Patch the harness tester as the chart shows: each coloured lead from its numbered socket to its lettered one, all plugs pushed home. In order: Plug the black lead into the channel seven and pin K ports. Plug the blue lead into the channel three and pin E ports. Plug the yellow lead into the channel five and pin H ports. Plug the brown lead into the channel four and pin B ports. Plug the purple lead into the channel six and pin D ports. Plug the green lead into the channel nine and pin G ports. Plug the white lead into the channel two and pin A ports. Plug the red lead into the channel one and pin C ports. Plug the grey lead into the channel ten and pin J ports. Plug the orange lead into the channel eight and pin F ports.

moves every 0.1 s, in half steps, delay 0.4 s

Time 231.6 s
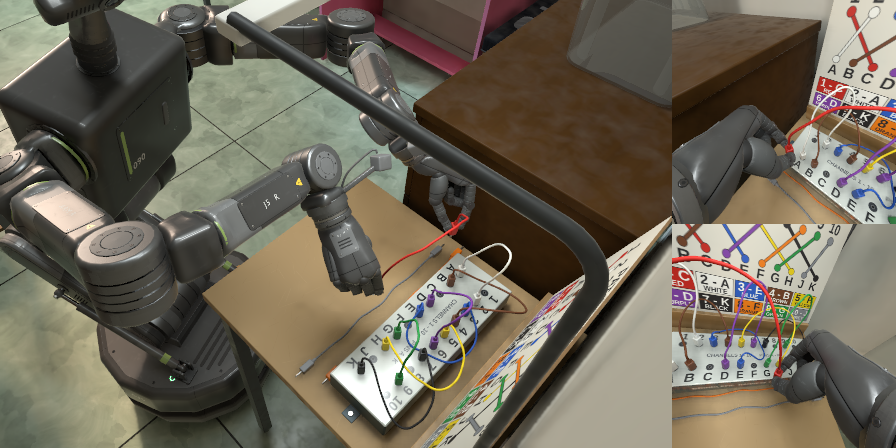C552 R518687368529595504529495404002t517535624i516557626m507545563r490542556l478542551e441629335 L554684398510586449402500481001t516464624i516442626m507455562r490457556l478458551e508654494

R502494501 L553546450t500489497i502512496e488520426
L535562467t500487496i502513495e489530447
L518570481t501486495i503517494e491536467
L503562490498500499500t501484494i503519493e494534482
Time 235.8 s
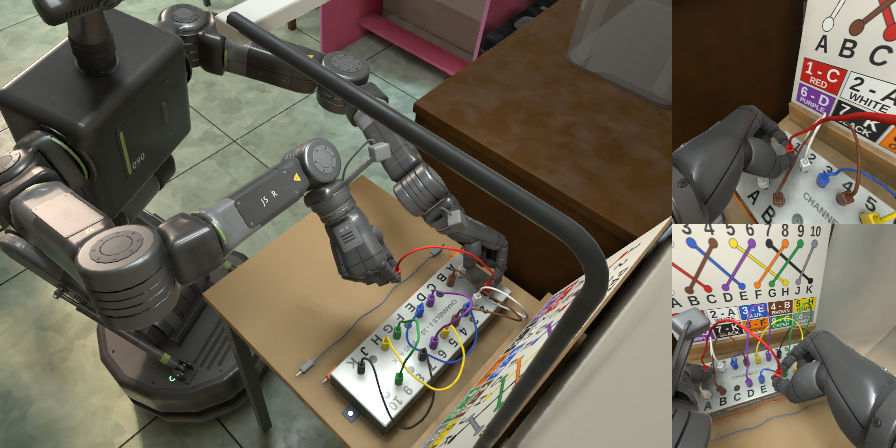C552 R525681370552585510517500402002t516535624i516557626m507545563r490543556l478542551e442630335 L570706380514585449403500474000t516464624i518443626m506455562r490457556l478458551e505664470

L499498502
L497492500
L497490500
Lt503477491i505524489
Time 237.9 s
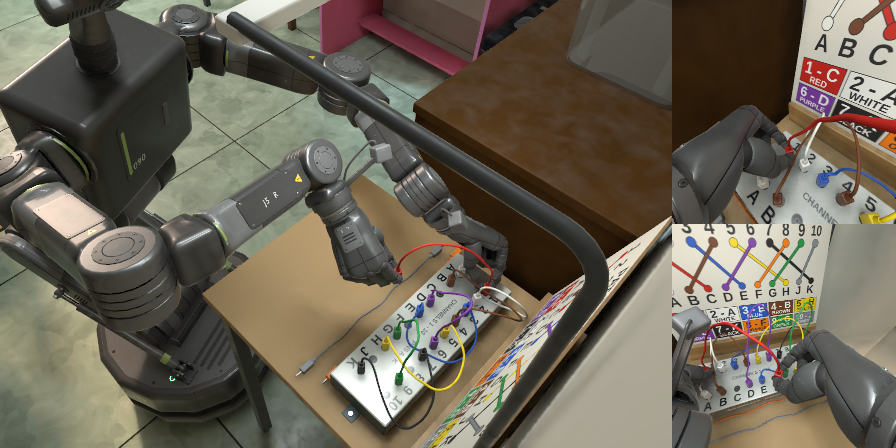C552 R525681370551585510517501402001t515535624i517557626m507545563r490543556l478542551e442630335 L570706380513585449403500474000t514464624i516443626m506455562r490457556l478458551e505664470

L497498500500498500500t501495498i500505498m500501505r500501502l501502503
Lt500502499i499497499m500502509r500501505l501502506e499494494
Lt500505500i499494499m500501506r500502505l501502507
Lt500505500i499494499
Lt500505501m500500502r500500502l500501503
L495486506i499498501r500500502
L490468512m500500502r500500502
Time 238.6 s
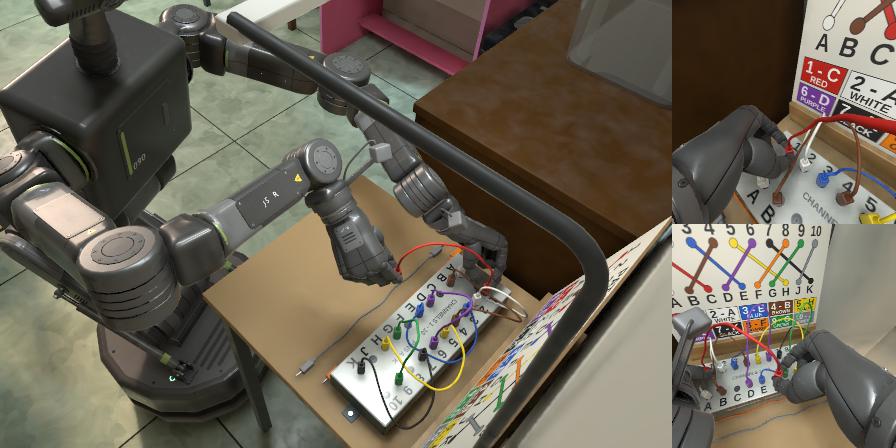C552 R525681370551585510517501402001t515535624i517557626m507545563r490543556l478542551e442630335 L570706380514585450404500474001t515465624i516442626m507456567r490458558l479460554e505664470

Rt502508498 L482440522500502500500i500501500m500500502r500500502
L476414529r500500502
L466406539500502500500t500499500m500500502e512456549
L457416547503506500500r500501501e512456559
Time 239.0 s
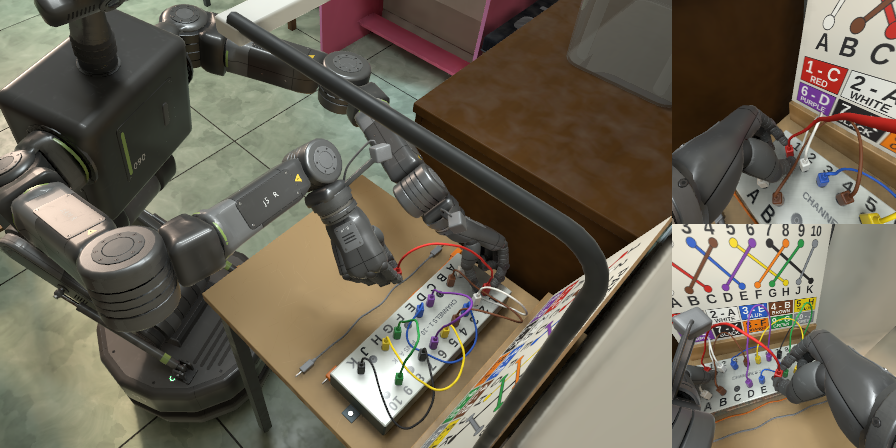C552 R525681370551585510517501402001t515535624i517557626m507545563r490543556l478542551e442630335 L570706380514585450404500473009t515471625i515436625m507456571r490459563l478461559e505663470

L443442557506510502500r500501501e508470569
L429468568509516502500e504484581
L418484575512520502500e499490587
L414490577513522503500e493492587
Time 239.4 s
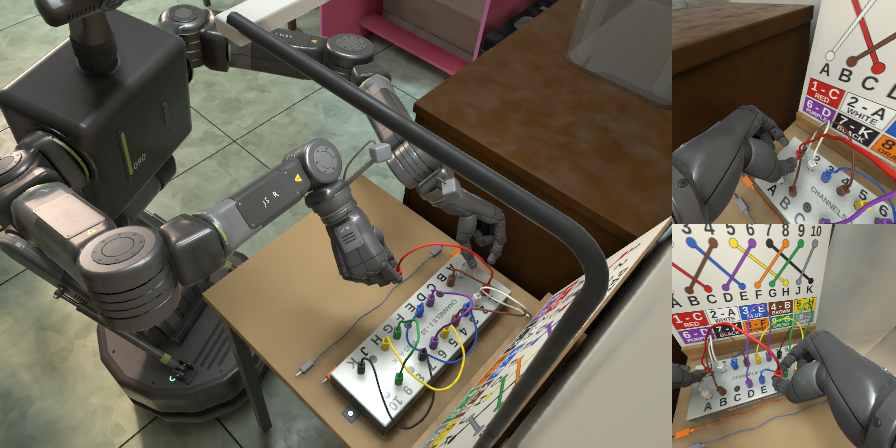C552 R525681370552585510517501402002t516535624i517557626m507545563r490543556l478542551e442630335 L565691386514585450403500474010t515471625i515437625m507457573r490459565l478461559e507657479

L413494576513522503500e490494582
L414494574513522503500e486492581
R506500505500504500500 L414496574513520503500e482492579
R521500512500510500500 L414492574513520503500e479490573
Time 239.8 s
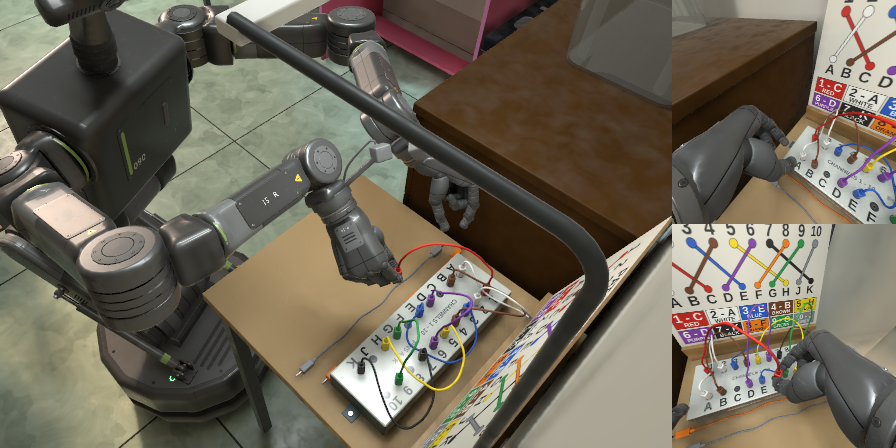C552 R525681370552585510517501402002t516535624i517557626m507545563r490543556l478542551e442630335 L552683399509588453401501484009t515470625i515437625m507456574r490460566l478461559e508652495

R544504525500518500500 L422498568514522501500e478492565
R568506537497526500500 L440508554518524500500
R580514542498528499500e569520608 L460520540525524497500
R576522536500526500500t502510497i501490497 L474530525529524496500
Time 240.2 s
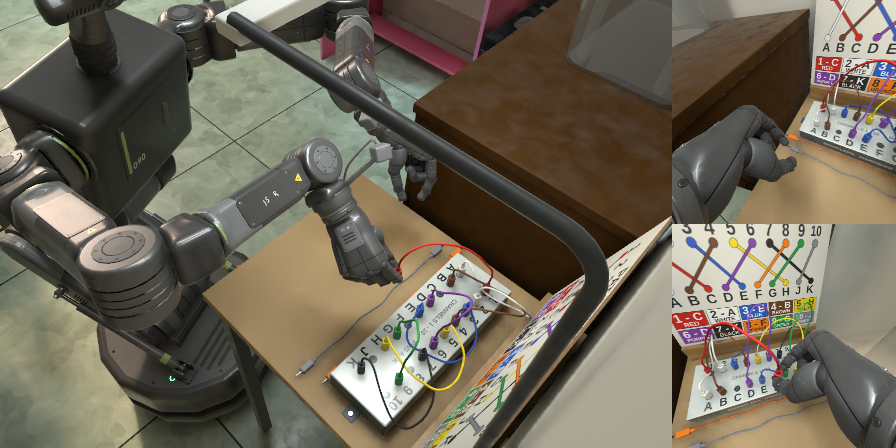C552 R526681370552585509517501401002t516535624i517557626m507545563r490543556l478542551e442630336 L534682415502592460400501498009t515470625i515437625m507456574r490460566l478461559e505650512

R558536521500520500500t502512496i501488496 L482534516532524495500
R535554505498512499500t503514495i502486495e526556547 L484536513532524495500
R516564493500504497500t502516495i502484494e514566514 L486530511528520494500
R506562492t502517494i503482493e507566501 L487524510522516495500
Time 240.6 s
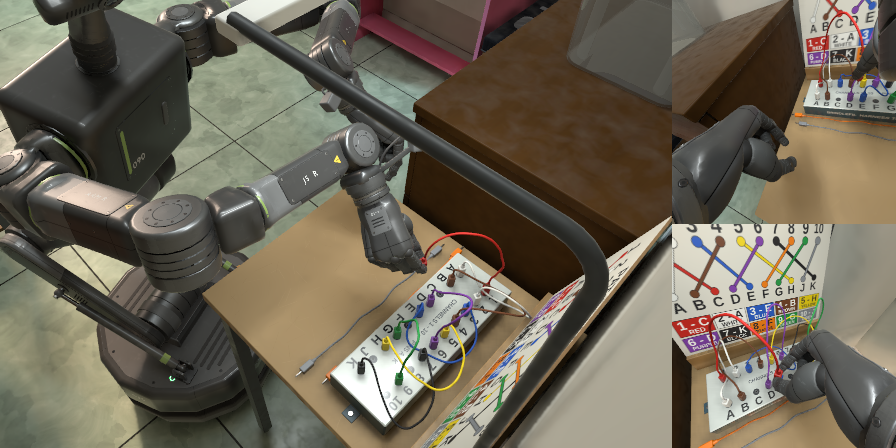C552 R539683377552586500501500400002t516535624i517557626m507545563r490543556l478542551e454633352 L522684427498596472401501514009t515470625i515437625m507456574r490460566l478461559e502649522

R502544494t501511496i502488495e504550498 L492512506514510496500
R498530499t501508498i502491497l500500499e503538500 L495506503
R498516499e502524501
Ri501491497
